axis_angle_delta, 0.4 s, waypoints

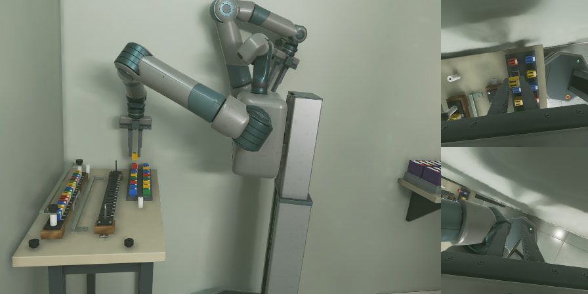R -7 -306 416, 33 -5 -94, -83 -49 -26, 30. L 552 -112 98, 3 -7 -100, -96 -28 0, 24. Base. Camera 106 1353 545, 5 -97 -25, -99 -8 9

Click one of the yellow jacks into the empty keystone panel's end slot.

right position: 0.0 0.1 0.0; rotation: -1.00 0.03 -0.08 0.1
left position: 3.6 8.6 2.7; rotation: -0.98 -0.17 0.01 5.2; gripper: 0.0
base: 0.0 0.0 0.0
